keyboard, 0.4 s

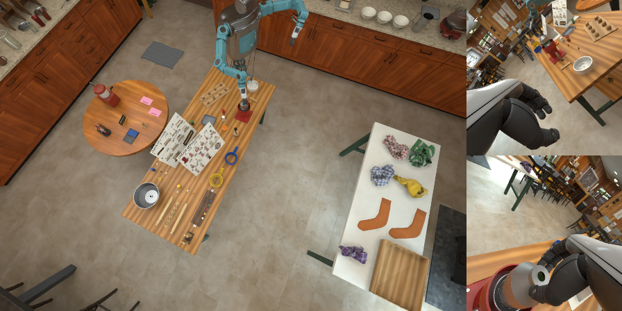R 46 1500 1005, 0 100 0, 8 0 -100, 32, tips 15 24 124, 23 71 125, 6 72 125. L 505 1425 1576, 0 100 0, 39 0 92, 28, tips 15 -26 124, 24 -68 125, 6 -68 125. Base. Camera 1762, -3 95 31, 100 3 0

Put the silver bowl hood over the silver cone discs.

R> f40 x15 thumb 0 -3 0 index 1 2 0 middle 0 2 1
